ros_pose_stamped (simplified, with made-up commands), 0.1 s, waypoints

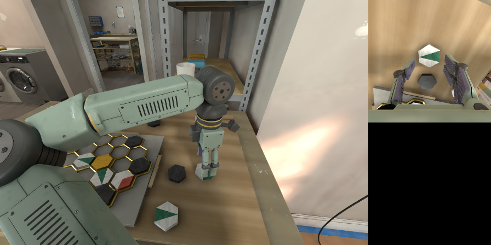R 561 -4 69, 0 0 -100, -94 -33 0, 68. Base. Head 8 35. Camera 244 13 431, 81 12 -57, 15 -99 0
pose: {position: {x: 0.5611, y: -0.0038, z: 0.0686}, orientation: {x: -0.815, y: 0.579, z: 0.000, w: 0.001}}
gripper: {position: 0.0679}
base: {forward: 0.0000, left: 0.0000, turn_left: 0.000}
head: {pan: 0.147, tilt: 0.605}

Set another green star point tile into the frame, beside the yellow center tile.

pose: {position: {x: 0.5628, y: -0.0097, z: 0.0672}, orientation: {x: -0.823, y: 0.568, z: -0.003, w: 0.001}}
base: {forward: 0.0007, left: -0.0001, turn_left: 0.000}
